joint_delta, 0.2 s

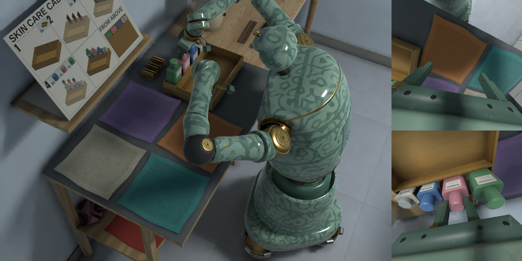R joints 139 34 -105 105 -116 98 -130, 598 -152 138, 33 -6 -94, 19 98 1, 33. L joints 147 45 -93 126 162 -114 119, 406 162 188, 0 0 -100, 0 100 0, 110. Torso joints 125. Base. Camera 114 1193 1481, 18 -58 -79, -95 -31 1

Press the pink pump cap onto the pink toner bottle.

R499500500500499499501490 L499500500500499500500500 B500500500
